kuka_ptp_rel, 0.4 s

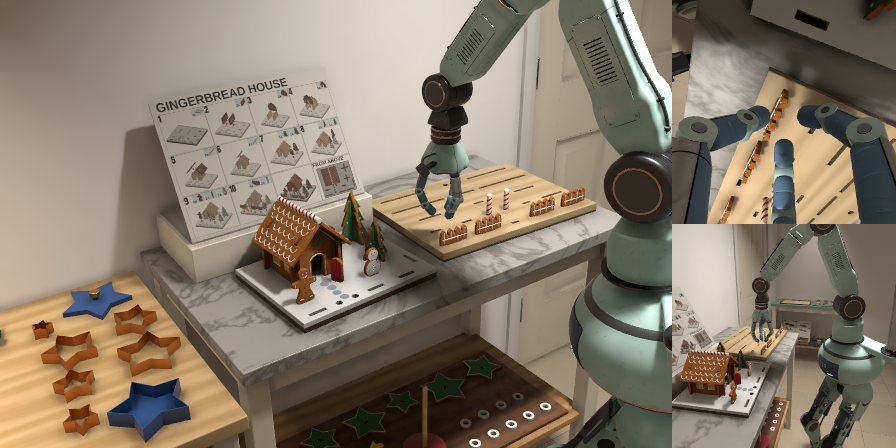R joints 26 14 122 6 37 18, 352 -170 970, 2 0 -100, 67 -75 1, 28, tips 0 -22 147, 19 11 147, -19 11 147. Torso joints 289. Camera 101 1226 1628, 30 -85 -44, -95 -31 -5

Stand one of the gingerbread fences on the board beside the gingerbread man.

PTP_REL {A1 3.29, A2 3.30, A3 0.61, A4 1.03, A5 -2.88, A6 -8.05}
